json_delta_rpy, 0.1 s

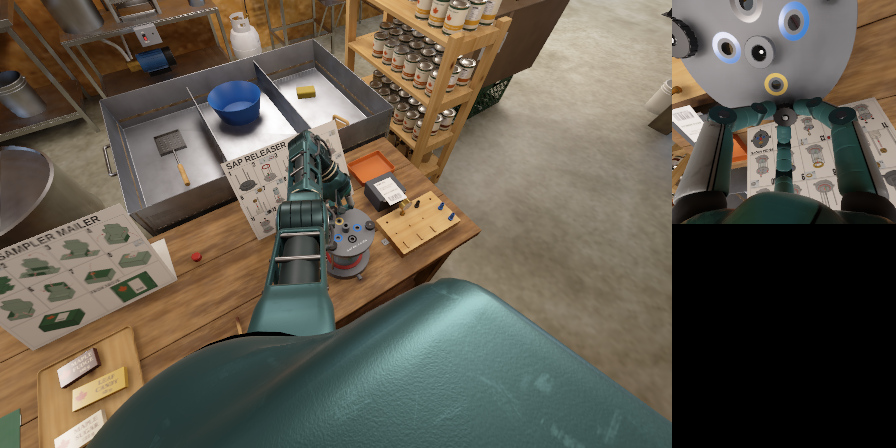R 431 -406 201, 0 0 -100, 88 47 0, 26, tips 0 -20 151, 19 11 153, -19 11 152. Base. Head -46 57. Camera 77 -50 900, 37 -39 -84, -72 -69 0

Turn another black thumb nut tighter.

{"arm": {"grip": 0.19, "index": {"index_x": 1.9, "index_y": 1.1, "index_z": 0.2}, "middle": {"middle_x": -1.8, "middle_y": 0.4, "middle_z": 0.8}}}
